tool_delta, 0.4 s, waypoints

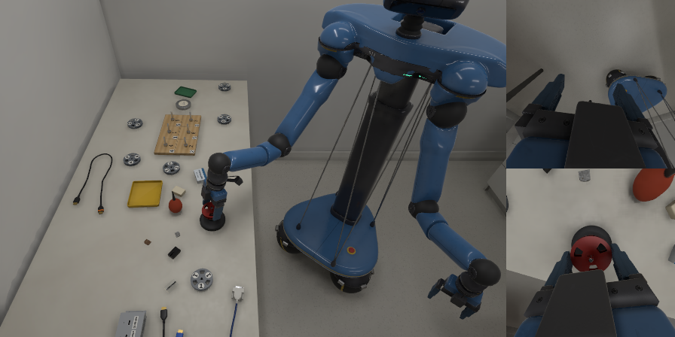R -118 980 743, -16 98 -10, -54 0 84, 74. L 689 1056 431, 0 100 0, -78 0 63, 94. Base. Camera 1056, 3 71 70, 100 -4 0

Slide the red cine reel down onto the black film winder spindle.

R496501516499500504490 L500500500 B500500500
